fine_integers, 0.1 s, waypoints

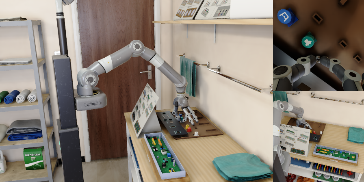R 698 -95 29, 1 -2 -100, 49 -87 2, 8, tips 0 -17 176, 30 114 166, 0 14 178, -30 113 166. Base. Camera -190 -1717 738, 31 92 -26, 94 -33 -4
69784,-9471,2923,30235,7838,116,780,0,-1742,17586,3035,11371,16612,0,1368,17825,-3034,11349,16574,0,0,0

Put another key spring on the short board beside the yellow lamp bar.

69797,-9488,3028,30212,7838,121,0,0,-1273,17422,3034,10749,16993,0,690,17535,-3034,10599,17077,24,-3,-15
